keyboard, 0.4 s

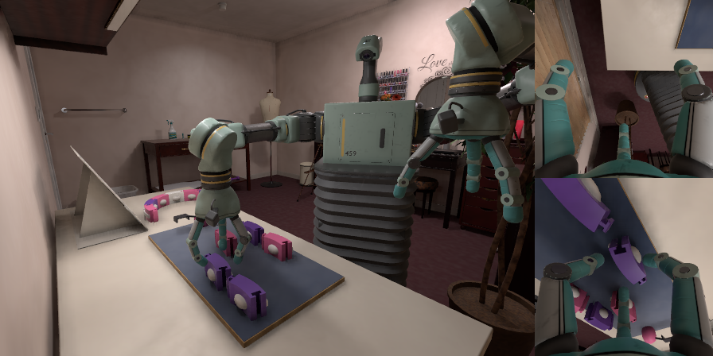R -105 281 512, 0 100 0, -90 0 43, 63, tips 0 -40 146, 34 19 147, -35 20 146. L 299 124 399, 0 100 0, -94 0 35, 142, tips 0 82 147, 71 -41 147, -71 -41 147. Base. Camera 356, 0 22 97, 100 2 0

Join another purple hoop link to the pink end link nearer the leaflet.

R> f13 x9 thumb 0 8 0 index -7 -4 0 middle 7 -4 0
